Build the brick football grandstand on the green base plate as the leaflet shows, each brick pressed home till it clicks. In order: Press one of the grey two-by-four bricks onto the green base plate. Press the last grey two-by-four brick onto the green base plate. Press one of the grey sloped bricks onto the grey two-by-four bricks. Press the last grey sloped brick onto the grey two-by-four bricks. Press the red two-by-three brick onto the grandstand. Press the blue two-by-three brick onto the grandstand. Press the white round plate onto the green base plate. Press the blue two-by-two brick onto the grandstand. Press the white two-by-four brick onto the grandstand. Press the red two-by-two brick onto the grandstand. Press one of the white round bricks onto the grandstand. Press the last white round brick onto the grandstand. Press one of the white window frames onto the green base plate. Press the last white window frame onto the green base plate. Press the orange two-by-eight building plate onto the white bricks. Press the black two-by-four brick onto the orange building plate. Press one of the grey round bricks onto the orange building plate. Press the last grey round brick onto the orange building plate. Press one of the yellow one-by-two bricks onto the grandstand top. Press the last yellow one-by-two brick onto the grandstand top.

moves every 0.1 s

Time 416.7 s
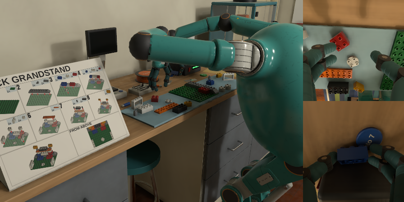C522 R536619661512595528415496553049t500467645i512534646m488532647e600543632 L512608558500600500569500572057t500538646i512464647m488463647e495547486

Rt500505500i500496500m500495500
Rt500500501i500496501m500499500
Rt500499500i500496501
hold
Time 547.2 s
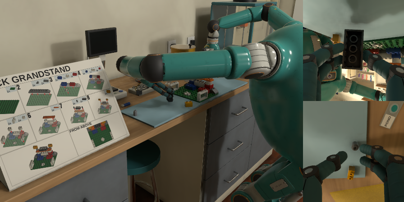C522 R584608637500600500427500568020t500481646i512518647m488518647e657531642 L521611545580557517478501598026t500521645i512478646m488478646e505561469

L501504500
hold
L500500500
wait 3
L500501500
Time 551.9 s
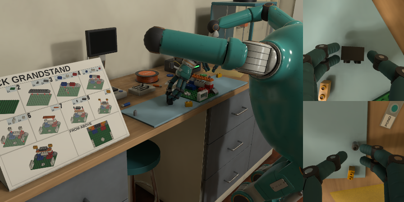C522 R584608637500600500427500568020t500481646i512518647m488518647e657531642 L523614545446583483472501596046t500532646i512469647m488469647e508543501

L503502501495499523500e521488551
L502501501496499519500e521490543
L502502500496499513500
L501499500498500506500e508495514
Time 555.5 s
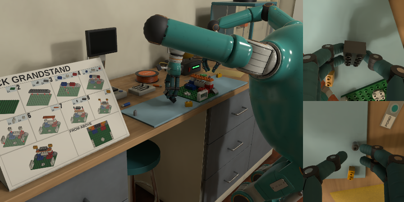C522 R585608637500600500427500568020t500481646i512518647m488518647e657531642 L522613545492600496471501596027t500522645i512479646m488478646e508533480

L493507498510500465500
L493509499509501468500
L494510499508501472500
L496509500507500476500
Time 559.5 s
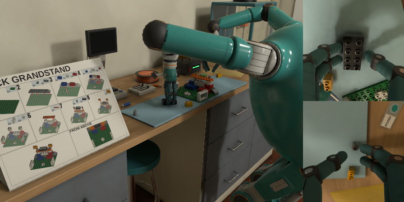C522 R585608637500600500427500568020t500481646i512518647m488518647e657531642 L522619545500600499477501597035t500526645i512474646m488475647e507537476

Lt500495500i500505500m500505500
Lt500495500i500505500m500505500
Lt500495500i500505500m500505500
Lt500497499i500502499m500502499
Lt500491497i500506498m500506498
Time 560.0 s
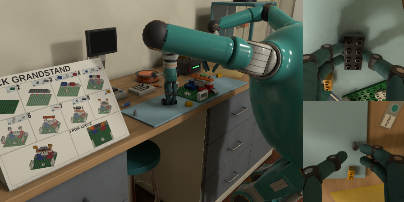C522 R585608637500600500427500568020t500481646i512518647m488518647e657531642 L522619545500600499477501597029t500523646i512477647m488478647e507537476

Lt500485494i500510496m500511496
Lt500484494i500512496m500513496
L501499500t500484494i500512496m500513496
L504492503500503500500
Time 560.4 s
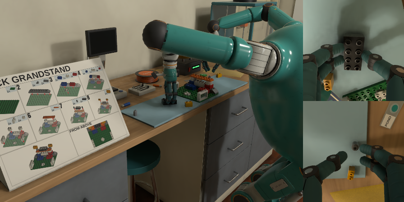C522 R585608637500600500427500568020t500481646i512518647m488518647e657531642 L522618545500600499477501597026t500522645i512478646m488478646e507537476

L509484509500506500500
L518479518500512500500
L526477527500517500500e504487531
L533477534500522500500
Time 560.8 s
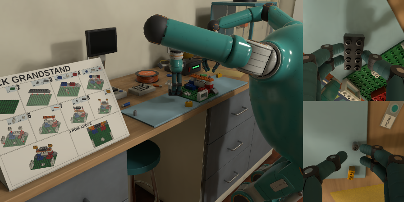C522 R584608637500600500427500568020t500481646i512518647m488518647e657531642 L531609555500600500498500600026t500522645i512478646m488478646e508533484

L537478538500524500500
L538481539500525500500
L539482540500526500500
L540484540500526500500e519493549
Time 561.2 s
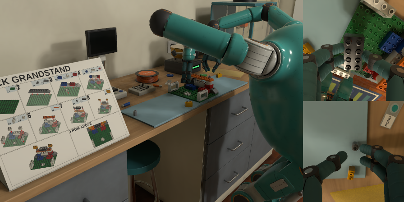C522 R584608637500600500427500568020t500481646i512518647m488518647e657531642 L547601572500600499535501594026t500522645i512478646m488478646e512530504

L540485541501526500500e523493548
L536489538501524500500
L532493533500521500500
L523498524500515500500
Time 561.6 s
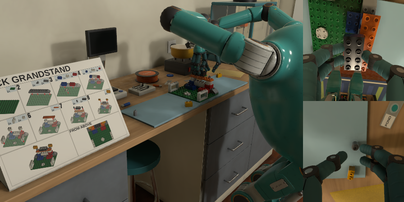C522 R585608637500600500427500568020t500481646i512518647m488518647e657531642 L562597588500600499564501576026t500522645i512478646m488478646e522529524

L515501515501510500500
L507502507501505500500
hold
hold
hold
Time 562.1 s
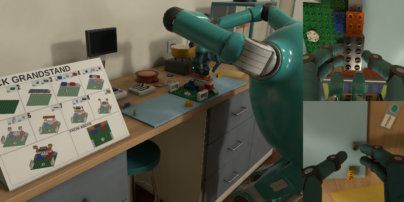C522 R584608637500600500427500568020t500481646i512518647m488518647e657531642 L565597591500600500569500572026t500522645i512478646m488478646e525530528

hold
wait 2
L499505501t500477490i500518494m500519493
L499508502500501500500t500474488i500520493m500521492
L499508501i500521493m500522492
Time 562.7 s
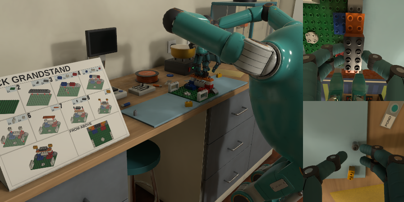C522 R585608637500600500427500568020t500481646i512518647m488518647e657531642 L564599591500600500570500572026t500521645i512478646m488479646e525531528

L500506500
L500503501
L500501502
L499501500
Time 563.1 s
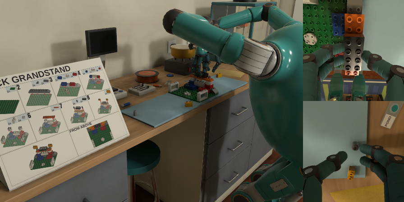C522 R585608637500600500427500568020t500481646i512518647m488518647e657531642 L564600591500600500570500572025t500521645i512478646m488479646e525531529

L499501498
L500501498
L502502498
L502502500
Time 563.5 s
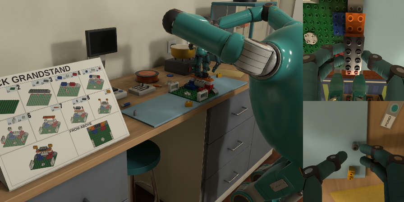C522 R585608637500600500427500568020t500481646i512518647m488518647e657531642 L564601591500600500570500572025t500521645i512478646m488479646e524531528

L502502502
L500501502
L499502502
L499505501
L500508500
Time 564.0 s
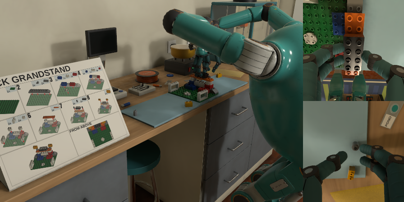C522 R585608636500600500427500568020t500481646i512518647m488518647e657531642 L564601591500600500570500572025t500521645i512478646m488479646e525532529

L500513500
L500517500
L500516500
hold
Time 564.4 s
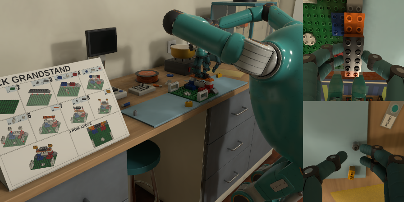C522 R585608636500600500427500568020t500481646i512518647m488518647e657531642 L565602591499600501570500572025t500520644i512478646m488478646e524532529

L499514500
hold
R499500501500499500500 L499513500499500499500t500480492i500516495m500516495
R499502502500492500500 L500507500t500493498i500506499m500506499
R500504502500485500500 L500501500t500501500i500499500m500499500
R501505502500483500500 L500500500t500502500i500498500m500498500
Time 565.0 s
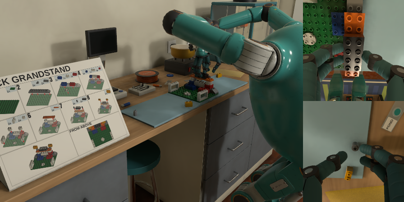C522 R585609637500600500420500559020t500481646i512518647m488518647e657532643 L564602591500600500570500572027t500522645i512477646m488477646e525532529

R501504502500485500500 Lt500503500i500497500m500497500
R500508501500491500500 Lt500504500i500497500m500497500
R500513500 L500500500t500507500i500494500m500494500
R500515500
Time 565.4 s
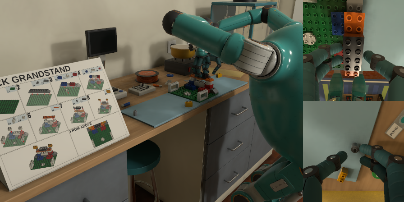C522 R585612637500600500412500547020t500481646i512518647m488518647e657534643 L565602591500600500570500572036t500526645i512473646m488473646e524532529

R500514500t500504500i500495500m500496500 Lt500505500
R500512500t500505500i500494500m500495500 Lt500502501
R500509500t500505500 Lt500501501
Rt500505500i500494500m500495500
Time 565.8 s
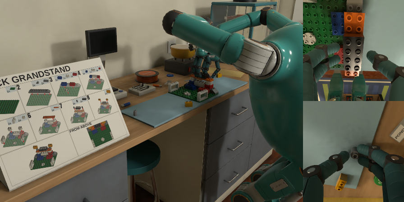C522 R585617637500600500412500547011t500485646i512513647m488514647e656537644 L565602591500600500570500572044t500531645i512470646m488470646e524532529

Rt500505500i500494500m500495500
Rt500503500i500494500m500495500
Rt500502499i500498499m500499499
Rt500507497i500494497m500496498
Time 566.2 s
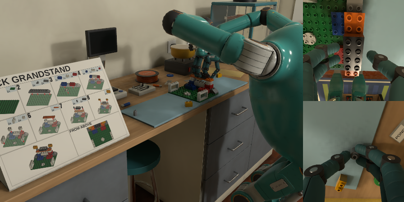C522 R585617637500600500412500547007t500487646i512511648m488511647e656537644 L565602591500600500570500572044t500531646i512470646m488470646e524532529

Rt500513494i500490495m500492496
Rt500516492i500488494m500489495
hold
Rm500488495 L500499500
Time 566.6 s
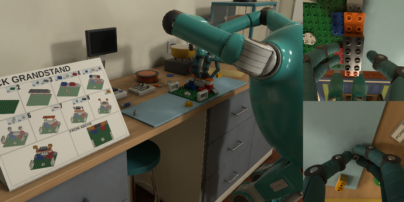C522 R585617637500600500412500547003t500490645i512508646m488511646e656537644 L565602591500600500570500572044t500531646i512470646m488470646e524532529

Rt500513494i500491496 L500490500
R499500499 L498480498
R497494495500498500500e496494498 L489473489e495483484
R492487490500495500500 L478472478t500496500i500503501m500503501
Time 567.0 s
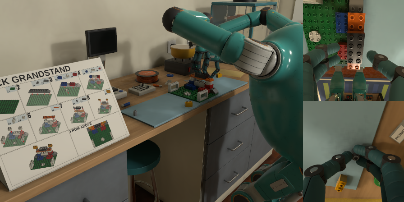C522 R584617637500600500411500547003t500490645i512508646m488511646e656536643 L563594589500600500570500572044t500531646i512470646m488470646e524528526

R484480480500492500500 L467481467t500488500i500511501m500511501
R477478472500489500500 L461493462i500511500m500511500
R473476467500486500500 L458501460t500497499i500503499m500502499
R471476463500485500500e468488488 L458504460t500492498i500506498m500506498e481503449
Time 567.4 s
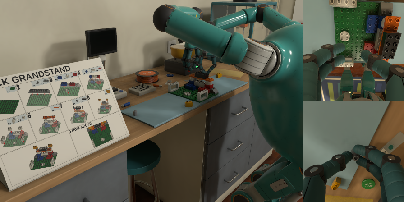C522 R576608625500600500405500532003t500490645i512508646m488511646e647532641 L547590574501600500570499572025t500521645i512479647m488479647e514527506

R469476461500484500500e465487485 L458507459t500498500i500502500m500502500e485504449
R469478461500484500500e464490483 L458509459t500492498i500507499m500507499e488506449
R471483464500485500500e466494483 L458511460t500490496i500509498m500509498e492508450
R474487468500486500500e470496484 L458512461500499501500t500500501i500500501m500500501e496508451
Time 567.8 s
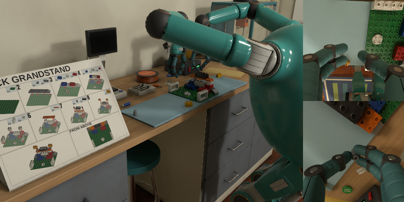C522 R563598609500600500400500509003t500490645i512508646m488511646e633528634 L529593556501600500570499572013t500514643i512484645m488484645e509529484

R481493477500490500500e477498487 L459512461t500505502i500498501m500498501
R487498485500493500500 L459512460
R494503493 L459514460499500500500t500504501
L459515461
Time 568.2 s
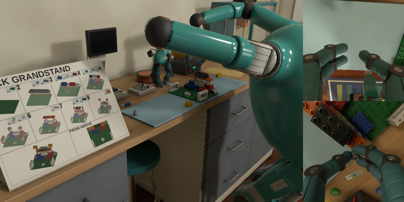C522 R557597601501600500400501497003t500490645i512508646m488511646e625527630 L511599538500600500569500572019t500518645i512483646m488482646e510533464

R500500500 L459515462
L460515462
L462514463500499500500
L465513467
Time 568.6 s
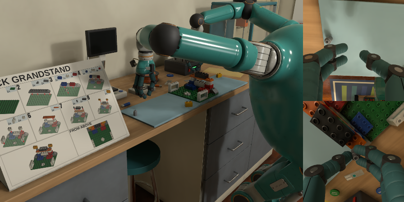C522 R557597601500600500400500498003t500490645i512508646m488511646e625527630 L494605521500600500569500573019t500519645i512482646m488482646e514536450

Ri500491497m500487494 L474511475
L483508484
L491503492
hold
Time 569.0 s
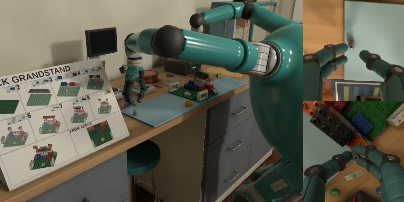C522 R557597601500600500400500498003t500490645i512508646m488511646e625527630 L486609513500600500568500573019t500519645i512482646m488482646e515537446

L500500500
hold
R500501500
R500504500
R500507500
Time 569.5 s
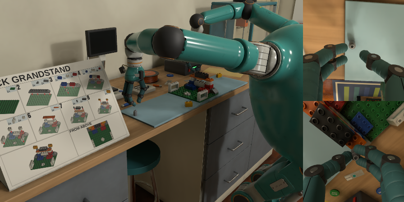C522 R557597601500600500400500498003t500490645i512508646m488511646e625528630 L486609513500600500568500573019t500519645i512482646m488482646e515537446

R500507500
R500505500500500501500
R499503501
R499502502
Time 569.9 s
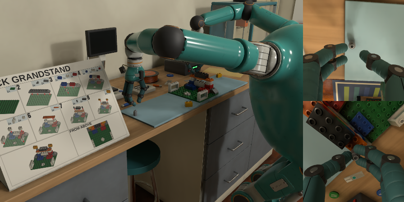C522 R557599601499600500400499498003t500490645i512508646m488511646e625529630 L486608513500600500569500573019t500519645i512482646m488482646e515537446

R499502501
R499502499
R500503498
R502503499
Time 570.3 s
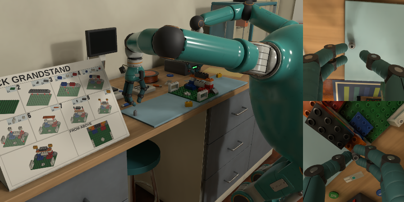C522 R557599601499600500400499498003t500490645i512508646m488511646e625529630 L486609513500600500569500573019t500519645i512482646m488482646e515537446

hold
R502501502
R501502503
R500502502
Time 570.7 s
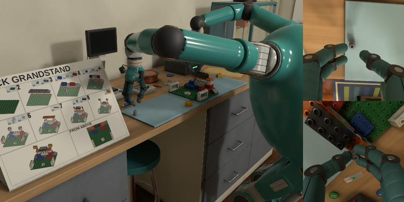C522 R557600601499600500400499498003t500490645i512508646m488511646e626529630 L486609513500600500568500573019t500519645i512482646m488482646e515537446

R500504501
R500506500
R501508500
R501508500
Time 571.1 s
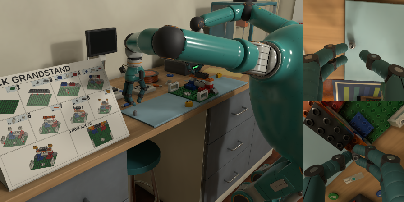C522 R557601601499600500400499498002t500489645i512508646m488510646e625530630 L486608513500600500569500573019t500519645i512482646m488482646e515537446

R501508501
hold
hold
R501504500t500507498i500496499m500494498 L500507501
R501501500t500501500i500499500m500499500 L500515502
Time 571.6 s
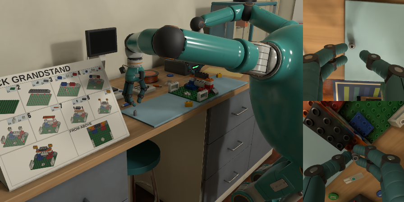C522 R557600601499600500400499498003t500489645i512508646m488511645e625530631 L486610513500600500568500573019t500519645i512482646m488482646e515537446

R501500500t500498500i500501500m500501500 L500520502
Rt500497500i500503500m500502500 L500520501t500496500i500503500m500503500
Rt500496500i500504500m500503500 L500515500i500504500m500504500
R501501500t500493500i500509500m500507500 L500510500t500495500i500504500m500504500e500498501
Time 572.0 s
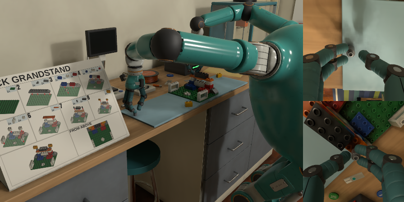C522 R557600601499600500400499498008t500486645i512510646m488513646e625530631 L486617514500600500569500573015t500516645i512484646m488484646e514539447

Ri500511500m500509500 L500505500t500495500i500504500m500504500
Ri500511500m500508500 Lt500496500i500504500m500504500
Rt500498500i500505500m500503500 Lt500495500i500504500m500504500
Ri500500501m500499500 Lt500499500i500501500m500501500
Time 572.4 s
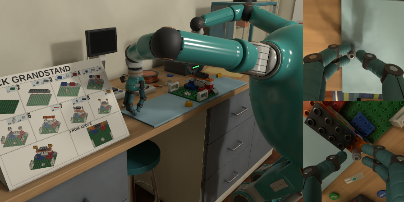C522 R557601601500600500400500498024t500480645i512522646m488522646e625530631 L486619514500600500569500573008t500512646i512488647m488487647e514538448

Lt500494497i500504498m500504498
Ri500498500 Lt500489494i500508496m500508496
Rm500499501 Lt500485493i500511495m500511495
Lt500487494
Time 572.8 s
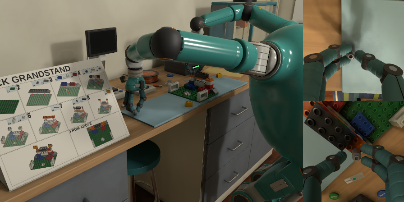C522 R557601601500600500400500498023t500480645i512520647m488520646e625530631 L486619514500600500569500573004t500510644i512490645m488488646e514538448

R500498500t500498500i500501500m500501500 L501500501i500509497m500511496
R500489500m500501500 L507497506m500512495
R502480503500501500500 L516493512i500508497
R513478515500509500500e519486505 L527489520
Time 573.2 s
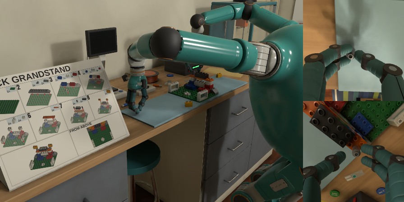C522 R557596602500600500400500498025t500478645i512520647m488520646e626528630 L490617516500600500568500573003t500510644i512490646m488488646e514538449

R526483529500517500500e532488512 L536486526
R536495539499523500500e542494517 L542484531
R540506543499526499500e545499517 L544483533
R541514544500527499500 L544483533
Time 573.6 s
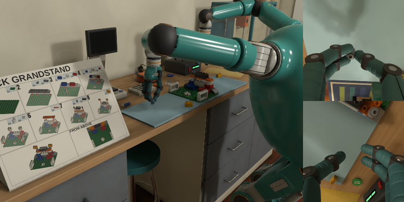C522 R571593617500600499404500529025t500478645i512520647m488520647e643525637 L506611529500600500569500573003t500509644i512491645m488488646e511536456

R541517544500527500500 L544484533
R540519544500527500500 L545485533500501500500
R539520543500527499500 L545485533e496490541
R537520540500524499500 L544485534
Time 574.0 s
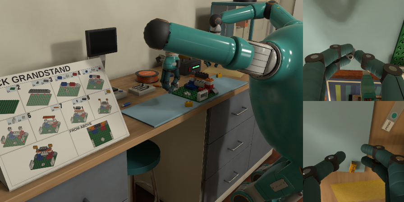C522 R588601636500600499424500565025t500478645i512520647m488520647e662529642 L525604544499600500569500572003t500510644i512491645m488488646e508534472

R533518535501521500500e530506502 L545485534
R524514526501516500500 L545486533
R516509517500511500500 L545487533
R508505509 L545489534e513490552
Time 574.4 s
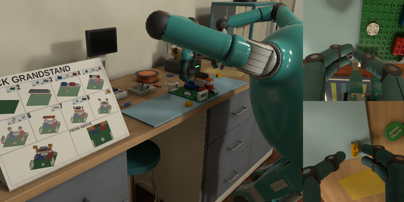C522 R599607648500600499442500582025t500478645i512520647m488520647e672531643 L545598558500600500569501572003t500510644i512491645m488488646e510530493

L545489535e517489551
L546491534e521492551
L545494533e525494550
L543498532e526495545
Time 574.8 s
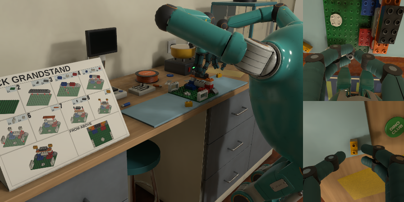C522 R600608649500600499443500582025t500478645i512520647m488520647e672532643 L564594574499600499569501572003t500510644i512491645m488488646e519526516

R500500500500501500500 L538503529
L526510519
L514513511
L505509504
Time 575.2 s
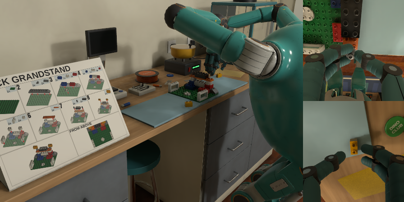C522 R600608649500600499444500583025t500478645i512520647m488520647e672532643 L576597583500600500569501572003t500510644i512491645m488488646e526527529

L501503501
Li500506498m500513494
hold
hold
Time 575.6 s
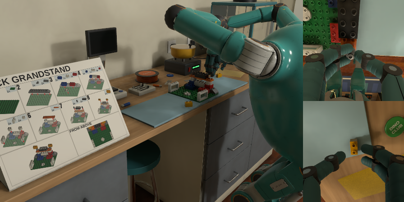C522 R599608649500600499444500583025t500478645i512520647m488520647e672532643 L576598583500600500569500572003t500509644i512491645m488488646e527528529

hold
hold
L500503501
L501506501
L501507501
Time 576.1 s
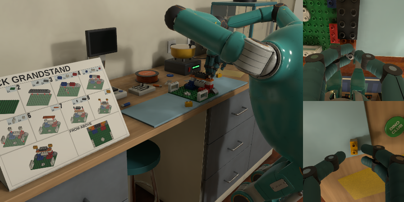C522 R600608649500600499444500583025t500478645i512520647m488520647e672532643 L577599583500600500569500572003t500509644i512491646m488488646e527528529

L500505501
L499503501
L499502501
L499502500
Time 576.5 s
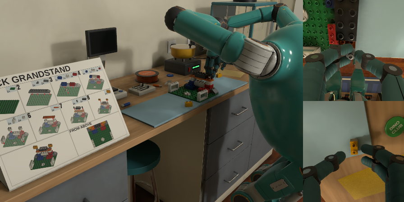C522 R600607649500600500444500583025t500478645i512520647m488520647e672532643 L577600584500600500569500572003t500510644i512491645m488488646e527529530

L499502499
L500501498
L502501498
L502501500
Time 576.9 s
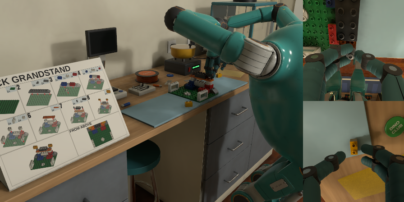C522 R600608649500600499444500583025t500478645i512520647m488520647e672532643 L577601583500600500569500572003t500510644i512491645m488488646e526529530

L502501501
L500501502
L499501502
L499503500
